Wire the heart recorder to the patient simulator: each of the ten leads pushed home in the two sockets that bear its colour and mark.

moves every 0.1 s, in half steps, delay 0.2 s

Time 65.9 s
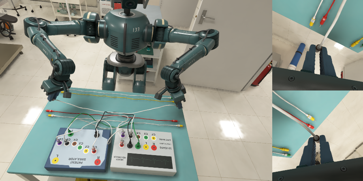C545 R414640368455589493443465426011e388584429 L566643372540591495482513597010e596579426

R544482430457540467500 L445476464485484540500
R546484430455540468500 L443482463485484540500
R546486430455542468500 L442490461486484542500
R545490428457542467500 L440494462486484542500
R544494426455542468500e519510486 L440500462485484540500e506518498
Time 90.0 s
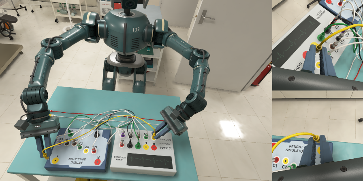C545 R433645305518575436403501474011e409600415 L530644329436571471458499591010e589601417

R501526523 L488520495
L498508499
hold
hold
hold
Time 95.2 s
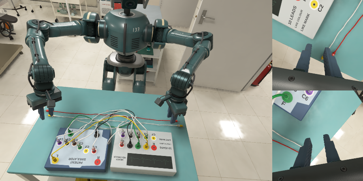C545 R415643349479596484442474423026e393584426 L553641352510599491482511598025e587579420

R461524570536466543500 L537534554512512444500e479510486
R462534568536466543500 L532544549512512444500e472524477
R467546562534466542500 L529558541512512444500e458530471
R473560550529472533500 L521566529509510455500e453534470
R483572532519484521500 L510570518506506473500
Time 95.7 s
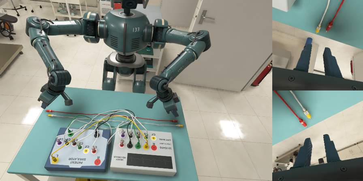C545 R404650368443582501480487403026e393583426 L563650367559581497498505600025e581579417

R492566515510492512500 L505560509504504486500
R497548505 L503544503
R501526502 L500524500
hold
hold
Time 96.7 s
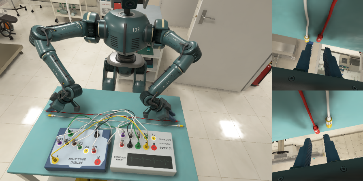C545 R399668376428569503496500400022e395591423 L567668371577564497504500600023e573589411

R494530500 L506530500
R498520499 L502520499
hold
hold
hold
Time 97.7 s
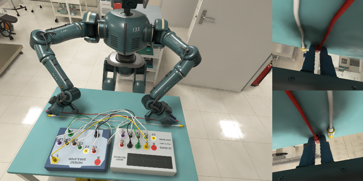C545 R397674376428569501497499400011e393596423 L570674371577564497504500600011e575595411

hold
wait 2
R501488502 L499492498
R504464499 L499478498501500502500
R512428490496504495500 L499452498497498505500
R520402483492510488500 L497434497495494510500
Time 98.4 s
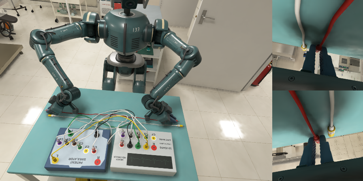C545 R397672376428570502497500400011e393596423 L570673371577564497504500600010e575595411

R535398471484518474500 L494428494492490523500
R549410460475524459500e491460517 L493430490490486535500
R558426451470528455500e497470511 L490434486486484542500
R566438442469528453500e505482503 L486438481484482544500e548468535
R573452436469528453500 L482440476484482544500
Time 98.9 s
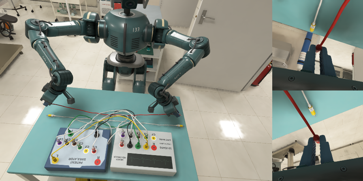C545 R406648369447585500481487403011e390585427 L568656369562579498495507600010e584585416

R578462433469528453500 L479444471484482544500
R580472432469528453500 L474450464484482544500
R581476429468528451500 L472456456482482545500
R581482429468530451500 L468466451482482545500
R581486429469530453500e513514488 L465476448484482544500
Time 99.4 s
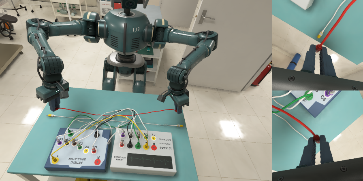C545 R427636351487597482447478418011e393584426 L562640361524597492473515595010e594580424

R583490429467528454500e511518488 L462486445484482544500
R584492426467528452500e511522488 L460494443482482545500
R584496426468528451500 L459502441482482545500
R586498426470528455500 L457510442482482545500e505532496
R591504420475522466500 L455520441482482549500e508540498
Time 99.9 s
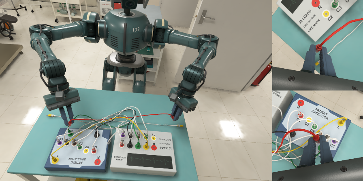C545 R449632331521586453419489442011e397589422 L552635346485596477450513586010e597585425

R595514419482514476500 L453528441480480550500e506550494
R585542428 L454540445485484540500e495548489
R565570445 L454548453490490528500
R535584471498500501500 L460548464494494514500
R512584492 L472542475
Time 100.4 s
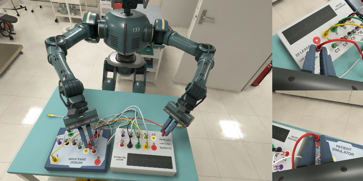C545 R472638312533571437411502455011e415597413 L540642331453578459434500575010e597596422

R500564500 L481530487
R498540501 L490520495
R501518502 L498510499
hold
L500500500
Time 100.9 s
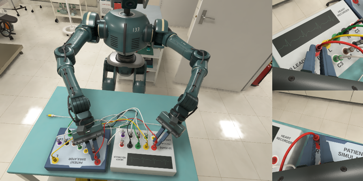C545 R475654309532570437410501456011e423608411 L534651326451576457433499574010e591603418

R500500500
L500502500
R501506502 L500508500
R501514502 L500512500
R499516502 L500512500
R500510500 L500510500
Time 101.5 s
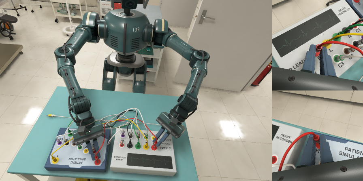C545 R475655309532570437411501455011e423608411 L534652326451576457433499574010e591603418

R500508500 L500508500
R500508500 L500508500
R500508500 L500508500
R500510500 L500508500
L500508500
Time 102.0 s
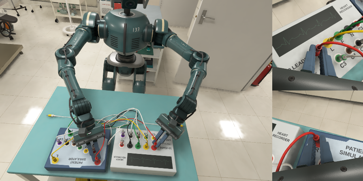C545 R475658310532570437410501455011e423610411 L534655326451576457433499574010e591605418

L500506500
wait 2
R500516500502500501500 L500516500
R500528500504500501500 L500528500503502497500
R500536500505500503500 L501536502505502496500
R500538500507498502500 L501538502505500496500
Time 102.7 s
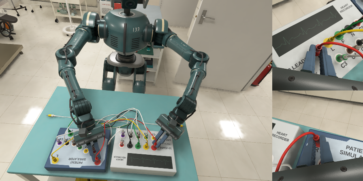C545 R475659310532570437410501456011e424611411 L534655326451575456433499574010e591605418

R500544500 L501546502506500494500e490502495
R500546500507500502500 L501550502e490506495
R501542502e510508499 L501546502
R500540500 L501540502
R500528500 L501530502
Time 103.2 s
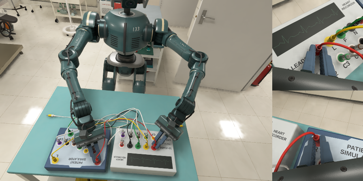C545 R475662310532571437410501456011e426613411 L534658326452575455433501574010e590606417

R498516501504498501500 L500516500508502498500
R500506500502498499500 L500506500504500501500
R500498500500500500500 L500498500501500502500
R500496500 L500496500
R500496500499500498500
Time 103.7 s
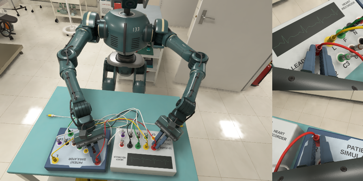C545 R475662309532571437411501455011e425612411 L534658326451576457433499574010e590606417

hold
hold
hold
R500496500498500499510 L500496500498500501510
R500496500498500499508 L500496500498500501508
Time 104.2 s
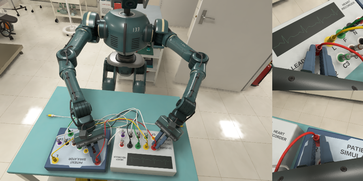C545 R475661309532571437410501456011e424611411 L534658326451576457433499574010e590606417

hold
L501502502
R498496507 L504498505
R491482517 L509486510
R477458534504498505500 L520468517503502495500
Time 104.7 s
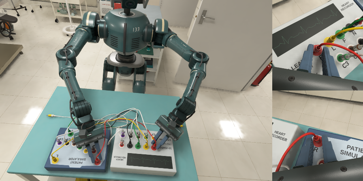C545 R475661310533570437410501456019e424611411 L534657326451575457433499574018e591605418

R464434555508494512500 L528448525505504488500
R449430566515486523500e436432522 L535438533510510476500
R435446570526478538500e463436515 L538440536515516460500
R427466570533472548507e485444511 L543454539518520449507
R423480569535470552500 L547468544521520446500
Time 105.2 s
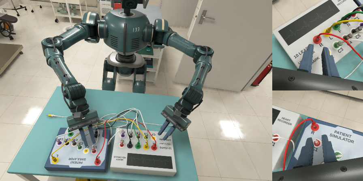C545 R466647322527579444414493449019e409600414 L541645332459583463438504578018e595598421

R420492568535470552500 L551484549521520446500
R417500565537470552500 L551496551521522446500e480462498
R417504565537470552500 L551508551521522444500e480466498
R417506565535472554500 L549516550521522444500e480474496
R415512563535472554500 L547524551521522446500e482484495
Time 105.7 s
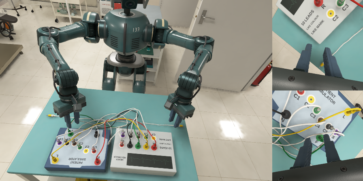C545 R445643340494597476439477424026e406589417 L554639345501599484460515590025e590585420

R416514561535470552500 L546530549521520446500e481492493
R416518561535470552500 L543536545521520446500e478498490
R418520560535472552500 L539540540519522446500e474504485
R420530560535472552500 L534550536520522448500e466514479
R423544557534472550500 L525562528520520448500
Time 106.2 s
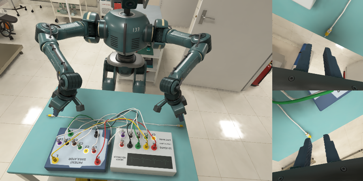C545 R422647357451587497474483405026e405585418 L567647358549587496487511599025e585581418

R436560544527478540500 L518566518514516458500
R460572527515488523500e505532490 L509564510508510477500
R481566514507496510500 L504554505503504491500
R495548506 L501536502
R501528502 L500518500
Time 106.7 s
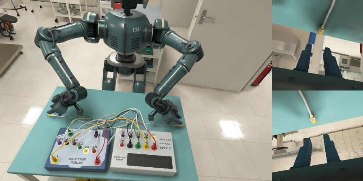C545 R406662368424565503496500400026e404590418 L572664364576564497504500600025e575589412

R500510500
L498502501
R500500500
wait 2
R492504500500500500494 L508504500500500500494
R484510501500498500500 L516510499e516514504
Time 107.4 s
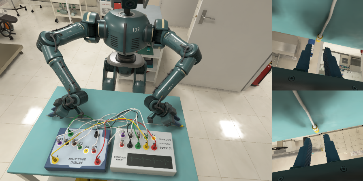C545 R406667369423564503496500400026e405594417 L572668364577564497504500600025e574592411

R486524502 L516524499e518528503
R492534500 L512534498e513538500
R496530499 L506530498
R498520501e499518498 L502520501
Re496510501
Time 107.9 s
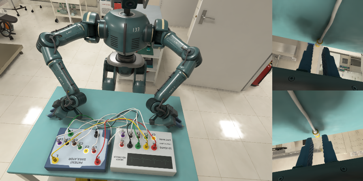C545 R403672369423564503497500400020e404596417 L575672364577564497504500600019e577597411

R500504500 L500504500
hold
R500504500500500500481 L500504500501500502480
hold
hold
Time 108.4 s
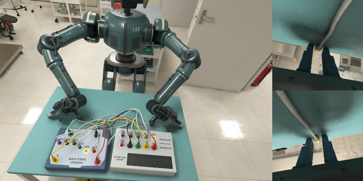C545 R403674369423564502497500400020e404598417 L575674364577564497504500600019e577599411

L501504498500500500500
hold
hold
R501486502 L499492498
R502464501501502498500 L499476498
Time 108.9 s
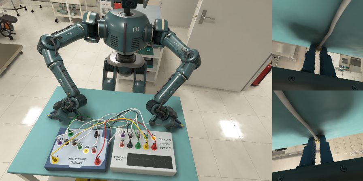C545 R403674369423564502497499400011e404598417 L575674364577564497504500600010e577599411

R508428493491508492500 L499452498498498507500
R513404488483516486500 L496434499494494514500
R521404481473526479500 L495434497490490524500
R528422475465536473500 L493444496490486530500
R534436469462540472500 L492450494488486535500e540468528
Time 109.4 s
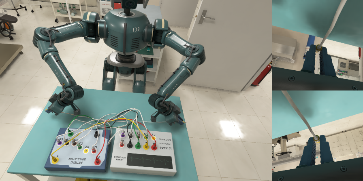C545 R405658367429570502488491401011e401591419 L575663363572570497501503600010e581593413

R539442463460538470500e500474506 L489450493486486538500
R544450458460538470500e507478502 L488450493486484538500
R548458452460538470500 L485452492486484538500
R551468449460538470500 L482454489488486537500
R553472446459538469500 L477456486488486537500
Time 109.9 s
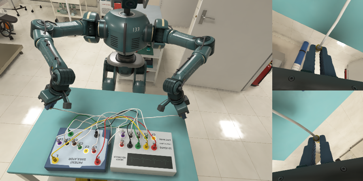C545 R415641357451587496448467421011e399583422 L572649362544589496484513598010e592585421

R555478446459538469500 L472458483486484538500
R556484443460538470500 L469464482486484538500
R556486443460538470500 L464472479486486536500
R556488443457540469500e516500491 L460478477486486536500
R555492441457540469500 L456484474486486538500
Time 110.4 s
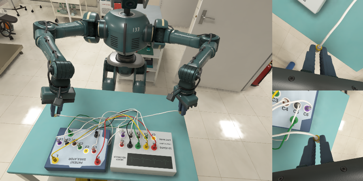C545 R430634342473593475415464460011e403583420 L564638357512599488465516592010e599584426

R555494441460538470500 L454492472486486538500e510512505
R557496441460538470500 L454502472486486538500e513514509
R557500439460538470500 L454508472485484540500
R563508433463534474500 L448518468484482544500
R568522427470528478500 L445526462483482549500
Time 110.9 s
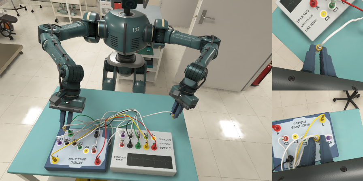C545 R446632326484584448401485506011e409585417 L552635350480594474448512585010e602588428

R557556441481516487500 L446538460484484544500
R541586469 L450548461486486536500
R521588506e511536495 L457548469491492519500
R509570535e476514503 L470544478
R504542541e470502505 L481532487498500501500
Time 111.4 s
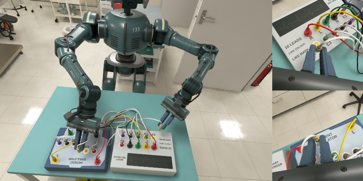C545 R460646313486576436403502524011e425596411 L538644340452577458433499575010e604599428

R504522532 L489522493
R501508516 L497512497
hold
L500500500
hold
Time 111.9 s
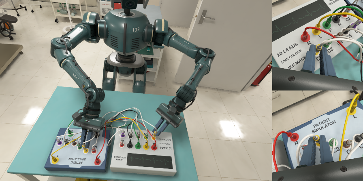C545 R461654320486575436403501523011e420598411 L535651337451576457433499574010e601603425

hold
hold
R500502500
hold
hold
hold
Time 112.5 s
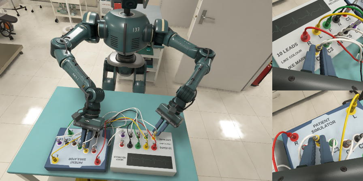C545 R461654320486576436403501523011e420598411 L535651337451576457433499574010e600603425

R502508501 L500506500
R502514501 L500512500
R502514499 L500514500
R502510499 L500510500
R500508500 L500508500e499494498
R500508500 L500508500e498498499
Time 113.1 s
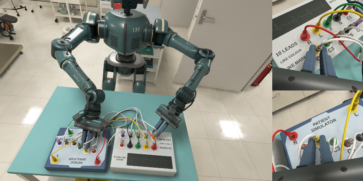C545 R462657320486576436403501523011e421599411 L535653337451576457433499574010e600604425

R500510500 L500508500e500502500
R501510502 L500510500
R500512500
L500506500
hold
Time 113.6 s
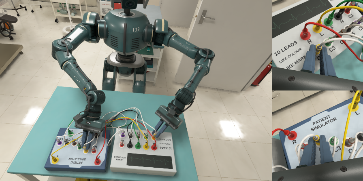C545 R462658321485575436403501523011e421600411 L535655337451575456433500574010e600604424

hold
R500516500502500499500 L500516500503500497500
R502526499504500499500 L500526500
R502534499506500498500 L500536500505500496500
R502538499506500498500 L501538502505500496500
